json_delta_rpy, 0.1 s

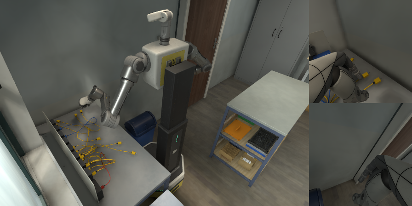R 330 -317 129, 13 11 -99, 65 -76 0, 18, tips 15 27 134, 17 75 135, 7 47 81, -11 44 71. L 488 454 123, 40 -17 -90, -38 -93 1, 18, tips 15 -27 135, 16 -75 136, 7 -47 80, -11 -43 72. Base. Camera -824 889 1146, 58 -55 -61, -66 -75 4

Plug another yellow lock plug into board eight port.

{"left": {"position": {"x": 17.6, "y": 6.0, "z": -11.5}, "rotation": {"roll": -0.3, "pitch": -0.9, "yaw": 2.4}}}
